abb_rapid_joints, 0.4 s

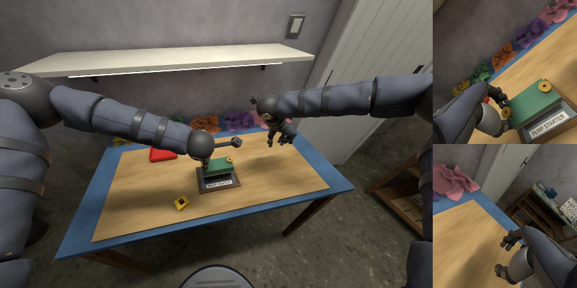R joints -63 147 53 98 81 -90 131, 566 -266 148, 0 0 -100, 33 -94 0, 36, tips 15 22 124, 24 72 125, 6 72 125, -10 40 66, -21 39 60. L joints 110 18 -115 116 63 -77 113, 492 31 121, -1 0 -100, -99 -17 1, 26, tips 14 -26 125, 23 -68 125, 6 -67 125, -10 -43 56, -22 -42 51. Torso joints 642. Base. Head -2 43. Camera 133 -3 558, 73 -2 -69, -3 -100 0
T_ROB_R: MoveAbsJ [-63.3,146.9,52.8,98.1,80.8,-89.7,130.6], vmax, fine, tool0;
T_ROB_R: g_MoveTo 35.6;
T_ROB_R: Set_thumb [15.1,21.6,124.0];
T_ROB_R: Set_index [23.6,72.4,125.1];
T_ROB_R: Set_middle [6.0,72.1,124.9];
T_ROB_R: Set_ring [-9.8,40.1,65.9];
T_ROB_R: Set_little [-20.8,39.1,59.5];
T_ROB_L: MoveAbsJ [109.6,18.5,-115.1,115.7,62.9,-76.8,113.0], vmax, fine, tool0;
T_ROB_L: g_MoveTo 26.4;
T_ROB_L: Set_thumb [14.1,-25.9,124.8];
T_ROB_L: Set_index [23.2,-67.7,125.3];
T_ROB_L: Set_middle [6.1,-66.8,125.3];
T_ROB_L: Set_ring [-10.3,-42.9,55.7];
T_ROB_L: Set_little [-21.9,-41.6,50.9];
Set_torso [641.7];
Set_base [0.0,0.0,0.0];
Set_head [-1.9,43.2];

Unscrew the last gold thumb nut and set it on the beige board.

T_ROB_R: MoveAbsJ [-63.3,146.8,52.7,98.1,80.8,-89.7,130.5], vmax, fine, tool0;
T_ROB_R: g_MoveTo 35.9;
T_ROB_R: Set_thumb [15.2,21.5,124.0];
T_ROB_R: Set_index [23.7,72.5,125.0];
T_ROB_R: Set_middle [6.0,71.5,124.9];
T_ROB_R: Set_ring [-9.8,40.2,65.6];
T_ROB_R: Set_little [-21.1,39.1,59.4];
T_ROB_L: MoveAbsJ [113.1,30.8,-121.6,116.5,65.3,-39.9,60.9], vmax, fine, tool0;
T_ROB_L: g_MoveTo 29.6;
T_ROB_L: Set_thumb [14.3,-24.2,124.8];
T_ROB_L: Set_index [23.2,-67.9,125.3];
T_ROB_L: Set_middle [6.1,-68.9,125.3];
T_ROB_L: Set_ring [-10.3,-40.3,63.6];
T_ROB_L: Set_little [-21.1,-39.7,57.1];
